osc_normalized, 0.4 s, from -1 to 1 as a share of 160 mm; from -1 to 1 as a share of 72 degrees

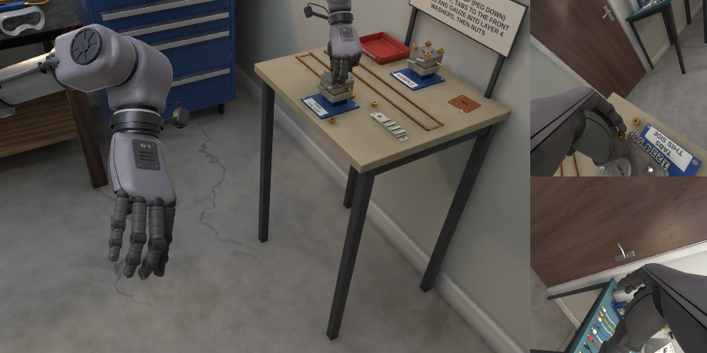R 338 -367 291, -13 -48 -87, 90 -42 10, 96, tips 15 -12 123, 26 105 124, 5 106 125, -16 106 122, -40 102 103. L 264 466 103, 1 1 -100, -65 76 0, 10, tips 15 -35 124, 22 -59 125, 5 -59 125, -12 -43 55, -28 -40 51. Base. Camera 700 -662 797, -37 65 -66, 86 52 3

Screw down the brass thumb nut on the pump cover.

[0.000, 0.000, 0.000, 0.000, 0.000, 0.000, -1.00, 0.000, 0.000, 0.000, 0.000, 0.000, 0.000, 0.000, 0.000, 0.000, 0.000, 0.000, 0.000, 0.000, 0.000, 0.000, -0.001, 0.013, 0.000, 0.004, 0.004, -0.688, 1.00, 0.000, 0.000, 0.000, 0.000, 0.000, 0.000, 0.000, 0.000, 0.000, 0.000, 0.000, 0.000, 0.000, 0.000, 0.000, 0.000, 0.000, 0.000]
